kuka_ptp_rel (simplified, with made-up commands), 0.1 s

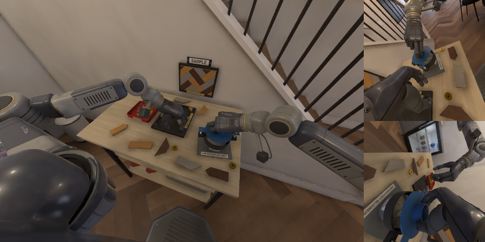R joints 42 83 -83 107 86 -50 -50, 480 -12 147, 56 13 -82, -22 98 0, 45, tips 15 15 125, 23 74 125, 7 75 125, -10 43 56, -22 42 51. L joints 69 95 -84 110 111 -60 -25, 419 175 151, -1 0 -100, -46 89 0, 38, tips 15 -20 125, 24 -73 125, 7 -73 126, -10 -40 66, -22 -40 59. Torso joints 496. Base. Head 20 47. Camera 108 28 557, 64 23 -73, 34 -94 0

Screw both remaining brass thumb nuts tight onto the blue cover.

R: PTP_REL {A1 0.01, A2 -0.10, A3 -0.22, A4 0.09, A5 -0.45, A6 0.16, A7 0.43}
R: GRIP(30.1)
